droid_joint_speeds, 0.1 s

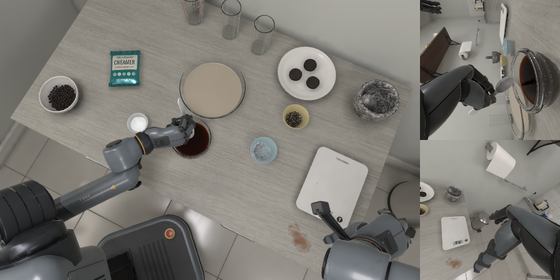R joints 92 45 -67 84 -113 80 -121, 618 3 406, 0 0 -100, 100 0 0, 96, tips 17 -13 122, 29 106 123, 6 107 125, -18 107 121. L joints -48 6 0 124 -22 -3 -26, 372 410 129, 56 65 -52, -82 51 -26, 0, tips 17 -40 123, 24 -56 124, 6 -54 123, -14 -43 57. Torso joints 716. Camera 364 108 1053, 6 23 -97, 95 -32 -1

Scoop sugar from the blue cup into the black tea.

[0.00, 0.01, 0.00, 0.01, 0.00, 0.00, 0.00, 0.00, 0.000, 0.000, 0.000, 0.000, 0.000, 0.000, 0.000, 0.000, 0.000, 0.000, 0.000, 0.000, 0.42, 0.35, -0.26, 0.09, -0.14, -0.61, -0.04, 1.00, 0.000, 0.000, 0.000, 0.000, 0.000, 0.000, 0.000, 0.000, 0.000, 0.000, 0.000, 0.000, -0.001]
